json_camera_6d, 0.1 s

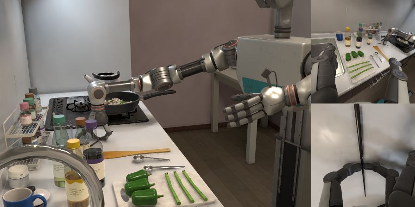R -264 174 1698, 1 96 27, -93 -9 36, 1, tips 0 -11 129, 23 103 129, 0 7 131, -23 102 129. L 230 11 1064, -90 20 39, 30 -37 88, 126, tips 0 76 145, 23 -74 147, 0 -74 147, -23 -74 147. Base. Camera 621, -2 -96 -27
{"right": {"position": [-0.264, 0.174, 1.698], "rotation": [-0.367, 0.253, -0.895, -0.930, -0.086, 0.357], "gripper": 0.001, "thumb": [0.000, -0.011, 0.129], "index": [0.023, 0.103, 0.129], "middle": [0.000, 0.007, 0.131], "ring": [-0.023, 0.102, 0.129]}, "left": {"position": [0.230, 0.011, 1.064], "rotation": [-0.322, -0.907, -0.273, 0.296, -0.370, 0.880], "gripper": 0.126, "thumb": [0.000, 0.076, 0.145], "index": [0.023, -0.074, 0.147], "middle": [0.000, -0.074, 0.147], "ring": [-0.023, -0.074, 0.147]}, "base": [0.000, 0.000, 0.000]}

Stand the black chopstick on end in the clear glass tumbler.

{"right": {"position": [-0.264, 0.176, 1.699], "rotation": [-0.367, 0.254, -0.895, -0.930, -0.085, 0.358], "gripper": 0.000, "thumb": [0.000, -0.011, 0.127], "index": [0.023, 0.097, 0.134], "middle": [0.000, 0.002, 0.128], "ring": [-0.023, 0.096, 0.134]}, "left": {"position": [0.229, 0.011, 1.064], "rotation": [-0.323, -0.906, -0.273, 0.296, -0.371, 0.880], "gripper": 0.126, "thumb": [0.000, 0.076, 0.145], "index": [0.023, -0.074, 0.147], "middle": [0.000, -0.074, 0.147], "ring": [-0.023, -0.074, 0.147]}, "base": [0.000, 0.000, 0.000]}
